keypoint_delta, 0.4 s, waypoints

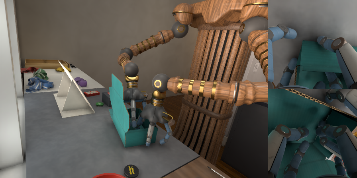R 48 394 705, 16 88 -44, -7 -44 -90, 114, tips 0 -24 179, 25 0 179, 0 110 179, -25 0 178. L 128 440 649, -5 100 -3, -24 -4 -97, 71, tips 0 30 186, 60 -1 175, 8 -61 175, -39 -4 180. Base. Camera 1323, 3 29 96, 99 -11 0

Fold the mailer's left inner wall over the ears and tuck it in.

R498507500500497497502501505t500500500i500500499m500500500r500501499 L500500500501501505499501496t500497499i500500500m500500500r506504497 B500500500
